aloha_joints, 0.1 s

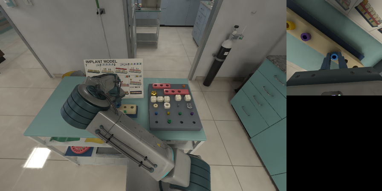R joints -70 55 -53 97 52 57 138, 501 315 78, -1 0 -100, 63 -78 -1, 21. Torso joints 588. Base. Camera 2 149 737, 66 -1 -75, -2 -100 0
[-1.228, 0.962, -0.926, 1.686, 0.914, 0.987, 2.417, 0.19, 0.588, 0.000, 0.000, 0.000]

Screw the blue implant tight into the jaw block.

[-1.237, 0.975, -0.944, 1.688, 0.935, 0.996, 2.523, 0.00, 0.588, 0.000, 0.000, 0.000]
